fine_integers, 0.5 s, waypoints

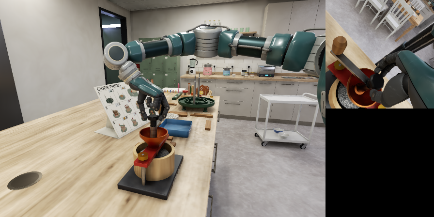R 535 -115 223, -1 -1 -100, -95 -31 1, 35, tips 15 23 124, 25 72 125, 6 74 126, -10 42 56, -22 42 51. Base. Camera 311 424 415, 32 -91 -27, -94 -33 -1
53496,-11497,22345,25276,-18349,-6,3498,1525,2312,12427,2515,7240,12548,633,7381,12601,-1006,4249,5620,-2193,4217,5096,0,0,0

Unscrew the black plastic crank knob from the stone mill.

53365,-11509,22268,11608,-28959,-49,4735,1525,1512,12427,2354,7792,12550,642,7722,12506,-996,4054,6406,-2086,3957,5804,8,-8,3
